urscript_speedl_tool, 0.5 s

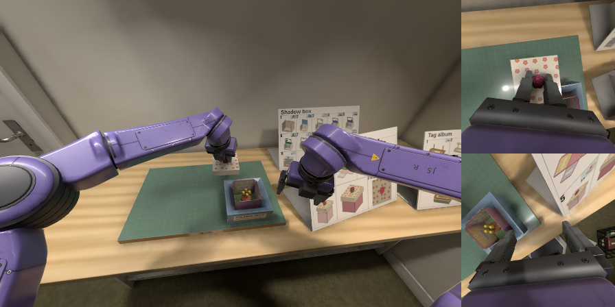R 197 369 288, 7 97 25, 94 2 -34, 94. L -20 369 460, 10 88 46, 98 0 -21, 26. Base. Camera 538, 0 60 80, 100 0 0

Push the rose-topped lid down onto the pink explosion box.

speedl(in_tool([-0.007, 0.054, -0.011, 0.03, 0.08, -0.12]), a=5) # right
rq_move(0) # right
speedl(in_tool([-0.114, 0.142, -0.053, 0.03, 0.00, -0.06]), a=5) # left
rq_move(198) # left
set_base([0.000, 0.000, 0.000])
